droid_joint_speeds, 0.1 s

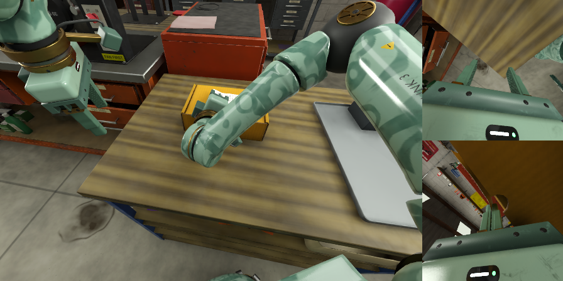R joints 122 16 -125 119 81 -142 -61, 604 -141 95, 91 -37 -16, 0 40 -92, 0. L joints 135 34 -99 107 139 -106 16, 523 132 162, 17 1 -99, -99 -3 -17, 65. Torso joints 172. Base. Head -16 50. Camera 220 -21 379, 62 -18 -77, -27 -96 0

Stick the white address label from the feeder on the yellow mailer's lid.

[0.00, -0.02, -0.01, 0.00, 0.01, -0.01, -0.04, 1.00, 0.00, 0.00, 0.00, 0.00, 0.00, 0.00, 0.00, 0.41, 0.000, 0.000, 0.000, 0.00, 0.00, 0.00]
